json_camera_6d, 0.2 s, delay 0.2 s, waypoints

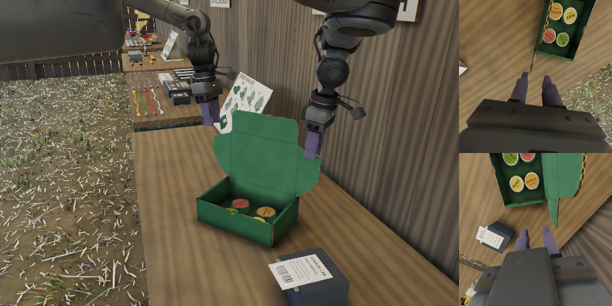R 212 -4 906, -11 89 44, 52 -33 79, 30. L -53 -101 1106, 15 94 29, -51 33 -80, 30. Base. Camera 611, -2 -92 -40
{"right": {"position": [0.212, -0.004, 0.906], "rotation": [-0.847, -0.312, 0.431, 0.521, -0.326, 0.789], "gripper": 0.030}, "left": {"position": [-0.053, -0.101, 1.106], "rotation": [0.849, 0.033, -0.527, -0.507, 0.327, -0.797], "gripper": 0.030}, "base": [0.000, 0.000, 0.000]}

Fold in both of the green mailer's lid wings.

{"right": {"position": [0.241, -0.022, 0.942], "rotation": [-0.832, -0.331, 0.446, 0.543, -0.316, 0.778], "gripper": 0.030}, "left": {"position": [-0.048, -0.094, 1.118], "rotation": [0.830, 0.042, -0.556, -0.537, 0.328, -0.777], "gripper": 0.030}, "base": [0.000, 0.000, 0.000]}
